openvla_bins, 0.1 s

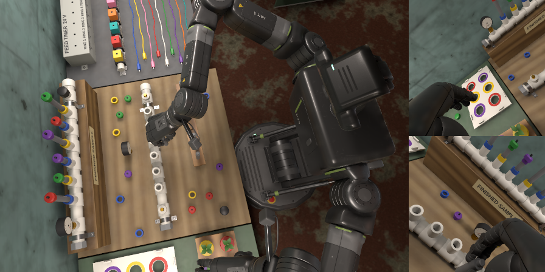R -131 13 879, 0 28 96, -96 28 -8, 8, tips 15 35 124, 24 56 126, 6 58 125, -10 41 57, -22 41 52. L 48 293 640, 0 27 96, 98 -18 5, 96, tips 15 12 123, 21 -106 124, 4 -106 125, -13 -107 122, -28 -104 102. Base. Camera 991, 0 -28 -96

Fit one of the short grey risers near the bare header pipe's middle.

123 134 131 128 129 130 0 128 128 128 128 128 128 128 128 128 128 128 128 128 128 128 128 128 128 128 128 128 255 128 128 128 128 128 128 128 128 128 128 128 128 128 128 128 128 128 128
